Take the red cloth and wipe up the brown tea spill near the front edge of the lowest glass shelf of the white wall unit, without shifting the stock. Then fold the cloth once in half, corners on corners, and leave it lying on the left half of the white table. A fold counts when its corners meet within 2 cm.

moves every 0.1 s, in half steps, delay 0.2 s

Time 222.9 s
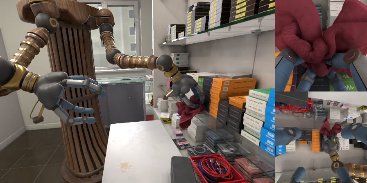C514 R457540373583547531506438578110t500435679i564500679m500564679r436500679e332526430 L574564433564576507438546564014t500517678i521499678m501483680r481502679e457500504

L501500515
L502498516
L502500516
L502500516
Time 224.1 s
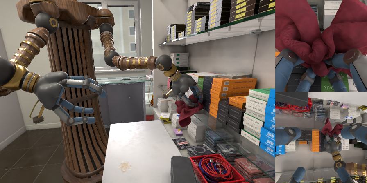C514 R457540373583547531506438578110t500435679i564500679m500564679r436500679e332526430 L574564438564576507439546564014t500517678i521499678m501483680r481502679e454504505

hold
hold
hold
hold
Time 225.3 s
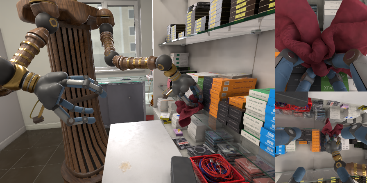C514 R457540373583547531506438578110t500435679i564500679m500564679r436500679e332526430 L574564438564576507439546564014t500517678i521499678m501483680r481502679e454504505

hold
L505498507
L509498507
L511498507
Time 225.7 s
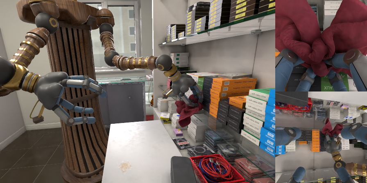C514 R457540373583547531506438578110t500435679i564500679m500564679r436500679e332526430 L574564438564576507439546564014t500517678i521499678m501483680r481502679e454504505

L508500506
L506500504
L506498504
L506498506
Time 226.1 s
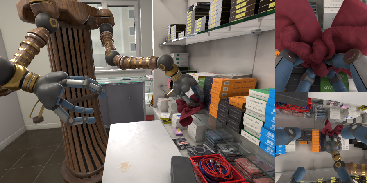C514 R457540373583547531506438578110t500435679i564500679m500564679r436500679e332526430 L576564438564577507438545564014t500517678i521499678m501483680r481502679e455503506

L506500506
L505500509
L503498514
L503500516
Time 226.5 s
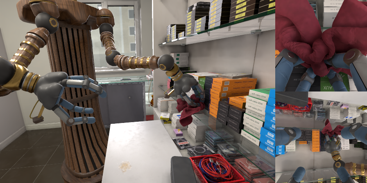C514 R457540373583547531506438578110t500435679i564500679m500564679r436500679e332526430 L577564438564577507438545564014t500517678i521499678m501483680r482502679e456503506

L503500516
L504498518
L503498516
L500500513
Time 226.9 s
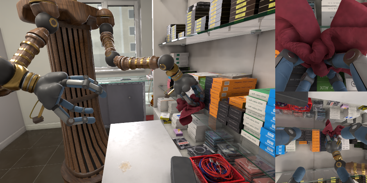C514 R457540373583547531506438578110t500435679i564500679m500564679r436500679e332526430 L578564441564576507438546564014t500517678i521499678m501483680r481502679e455504506

L503500514
hold
hold
hold
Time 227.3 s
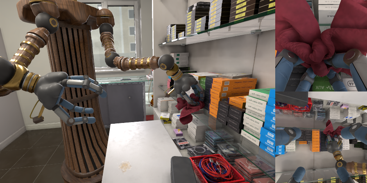C514 R457540373583547531506438578110t500435679i564500679m500564679r436500679e332526430 L578564443564576507439546564014t500517678i521499678m501483680r482502679e454506507

L500500511
L498500518
L497500522
L498498524
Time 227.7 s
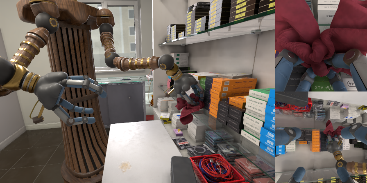C514 R457540373583547531506438578110t500435679i564500679m500564679r436500679e332526430 L578564444564576507439546564014t500517678i521499678m501483680r482502679e454506507

L498498524
L497500522
L497500522
L498498524
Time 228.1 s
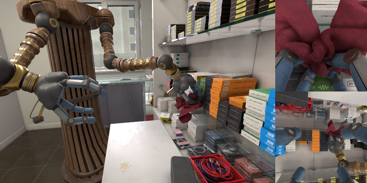C514 R457540373583547531506438578110t500435679i564500679m500564679r436500679e332526430 L578564448564576507439546564014t500517678i521499678m501483680r482502679e451509508

L497498522
L499500520
hold
L501500508
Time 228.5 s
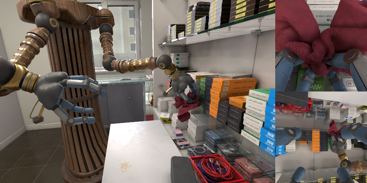C514 R457540373583547531506438578110t500435679i564500679m500564679r436500679e332526430 L577564451564576507439546564014t500517678i521499678m501483680r482502679e448512510

hold
hold
L496500506
L489500504
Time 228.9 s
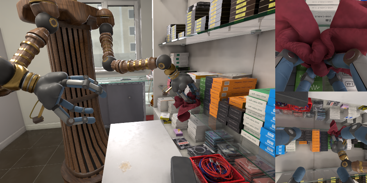C514 R457540373583547531506438578110t500435679i564500679m500564679r436500679e332526430 L577564452564576507439546564014t500517678i521499678m501483680r482502679e448512510

L483500506
L481502511
L484502527
L489504542e481516511
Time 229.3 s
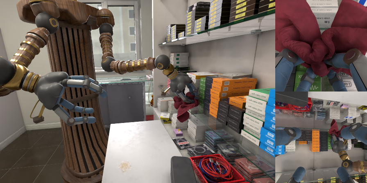C514 R457540373583547532506438578110t500435679i564500679m500564679r436500679e332526430 L575564453564576507439546564014t500517678i521499678m501483680r482502679e446514511

L494504553
L496504554
L500506555
L502506552
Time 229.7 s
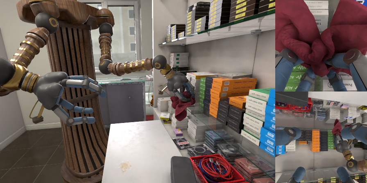C514 R456540373583547531506438578110t500435679i564500679m500564679r436500679e332526430 L572565461564576507439546564014t500517677i521499678m501483680r482502679e440518514

L503506550
L503504545
L502504542
L497504539
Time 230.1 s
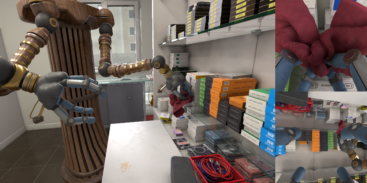C514 R457540373583547531506438578110t500435679i564500679m500564679r436500679e332526430 L573565471564576506439546564014t500516677i521498678m501482680r482502679e438523518

L494504538
L491504533e489510510
L482502521e483506506
L472498512
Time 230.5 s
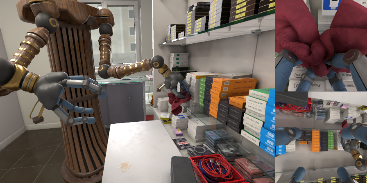C514 R457540373583547532506437578110t500435679i564500679m500564679r436500679e332526430 L572565478564576506439546564014t500516677i521498678m501482680r482501679e436527522

L460488508
L451474507
L445460511
L442452516
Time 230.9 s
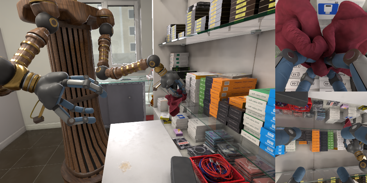C514 R457540373582547532506438578110t500435679i564500679m500564679r436500679e332526430 L565563481564576507439546564014t500516678i521499679m501482680r482502679e431530525

L437452520501502502500e460504508
L432454524499504504500
L425460535499510509500
L419466546498516513500
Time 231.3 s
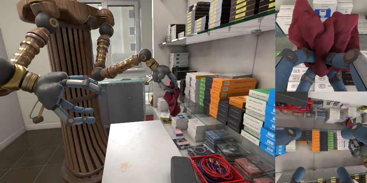C514 R457540373583547532506437578110t500435679i564500679m500564679r436500679e332526430 L552554484564577505439546565014t500517678i521499679m501482680r482502679e422532528

L415468554499518515500e464520536
L413470554499520515500e467516533
L413472552498520518500e471514532
L413472552499520520500e476510528
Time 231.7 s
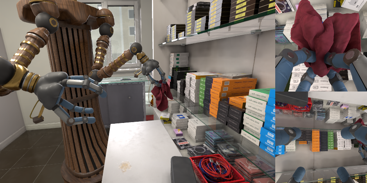C514 R457539373583547532506437578110t500435679i564500679m500564679r436500679e332526429 L534546493557582497444542572014t500517678i521499679m501482680r482502679e413538537

L413470552499520520500e481510524
L414472552498520518500e467498508
L430478542499518515500e453480483
L449484529500512511500e455470469
